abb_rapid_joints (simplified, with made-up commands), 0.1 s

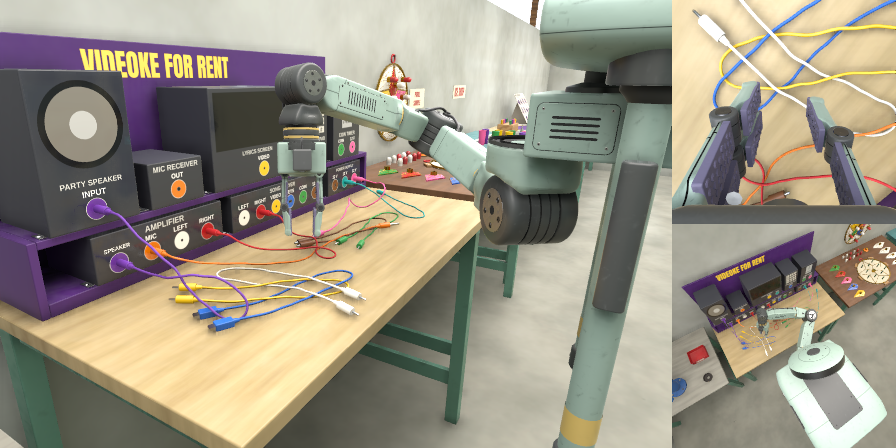R joints 52 100 -67 119 118 -100 -53, 586 89 115, -9 13 -99, 80 59 1, 38. Torso joints 560. Base. Camera 130 733 369, 49 -82 -31, -86 -52 1
MoveAbsJ [52.2,99.6,-66.6,119.2,117.5,-99.5,-53.3], v10, fine, tool0;
g_MoveTo 37.7;
Set_torso [560.1];
Set_base [0.0,0.0,0.0];

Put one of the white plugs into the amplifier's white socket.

MoveAbsJ [52.6,100.3,-66.2,123.8,120.8,-100.1,-71.2], v200, fine, tool0;
Set_base [0.1,0.0,0.0];
